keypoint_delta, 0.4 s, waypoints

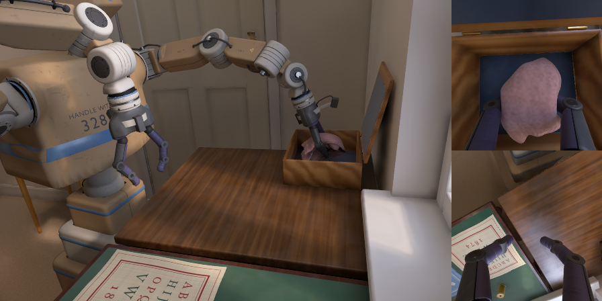R -199 307 641, 9 100 3, 72 -8 68, 46, tips 0 -31 146, 0 31 146. L 249 402 877, 37 92 -13, -32 0 -95, 6, tips 0 19 144, 0 -3 140. Base. Camera 457, -4 39 92, 100 10 0

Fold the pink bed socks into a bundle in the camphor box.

R500500500503500503497501497t500500500i500500500 L491524504494503508490502497t500486495i500513495 B500500500
